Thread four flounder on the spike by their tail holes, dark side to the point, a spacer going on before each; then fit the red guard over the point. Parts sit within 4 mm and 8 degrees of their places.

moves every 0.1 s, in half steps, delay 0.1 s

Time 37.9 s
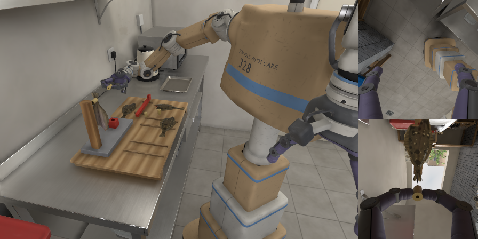C534 R429595459479500402598500479011t500485630i500512630e495565523 L553566308500600500454500589126t500575646i500426647e608488303

hold
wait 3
R503496497
R504496496
hold
hold
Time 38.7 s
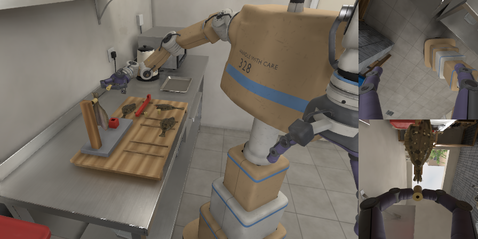C534 R429595458479500402598500479011t500485630i500512630e495565523 L553566308500600500454500589126t500575646i500426647e608488303

hold
R503496494
R501496490
R501498484
R499498480
R499498477
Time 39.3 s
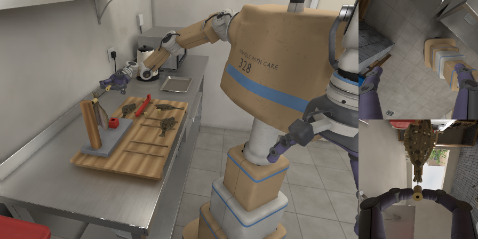C534 R428595456478500402598500478011t500485630i500512630e495565522 L553566308500600500454500589126t500575646i500426647e608488303

R497496476
R497496468
R495496455
R491496444
R490496437
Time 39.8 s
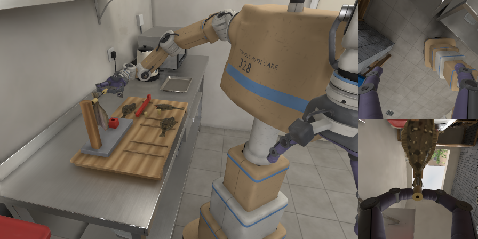C534 R427596450479500402598500479011t500485630i500512630e492564519 L553566308500600500454500589126t500575646i500426647e608488303

R490496437
R492496447e482502463
R495496466e487502470
R498496482t500503499i500496498
R501498493t500501500i500498500
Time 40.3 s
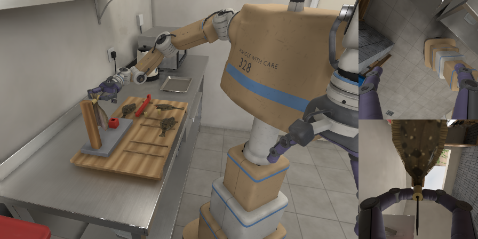C534 R423595434479500402598500479011t500485630i500512630e488564511 L553566308500600500454500589126t500575646i500426647e608487303

R504498498t500499500i500501500
Rt500497500i500503500
Rt500495499i500505499
R503496500t500494500i500507500
Rt500497500i500505500
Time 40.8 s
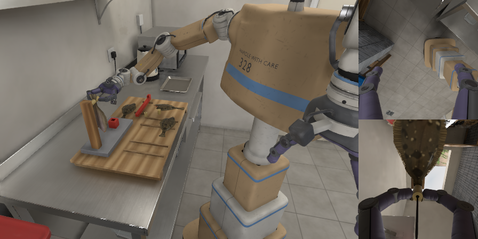C534 R423596433478500402598500478016t500482630i500515630e487564510 L553566308500600500454500589126t500575646i500426647e608487303

hold
hold
hold
R504496501
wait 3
R506496511
